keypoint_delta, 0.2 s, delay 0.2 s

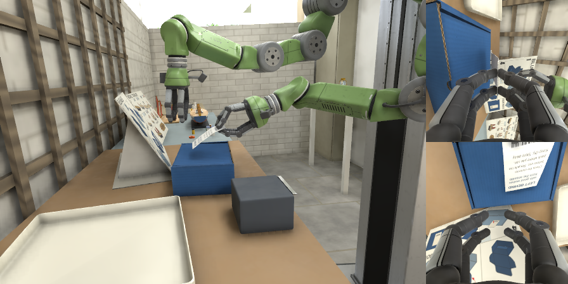R -117 120 843, -7 100 0, -9 0 -100, 26, tips 19 -21 147, 18 21 146, -18 20 146, -18 -21 146. L 15 149 788, -94 35 -7, -35 -94 -2, 0, tips 18 7 145, 18 -5 145, -18 -4 146, -18 7 146. Base. Camera 1112, -1 24 97, 100 5 0

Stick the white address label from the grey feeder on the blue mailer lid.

R505505495500500495502500504t500500500i500500500m500500500r500500500 L493502506498496506502504506t500489494i500514493m500516492r500481490 B500500500
